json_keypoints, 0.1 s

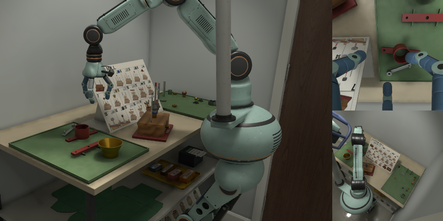R 407 367 179, -1 -1 -100, 50 87 -1, 72, tips 0 -49 147, 36 21 146, -36 21 146. Base. Camera -533 1267 563, 52 -79 -32, -82 -56 6
{"arm": {"points": [408.5, 368.6, 299.1, 384.2, 327.3, 179.8, 430.1, 407.3, 178.4], "thumb": [0.0, -48.7, 146.5], "index": [36.2, 20.9, 146.1], "middle": [-36.4, 20.6, 146.2]}, "base": [0.0, 0.0, 0.000]}

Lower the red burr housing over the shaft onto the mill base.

{"arm": {"points": [427.7, 396.3, 262.8, 401.3, 356.8, 143.0, 453.6, 435.0, 142.7], "thumb": [0.0, -47.6, 146.6], "index": [39.3, 22.7, 146.0], "middle": [-39.5, 22.9, 146.1]}, "base": [-0.1, 0.3, 0.000]}
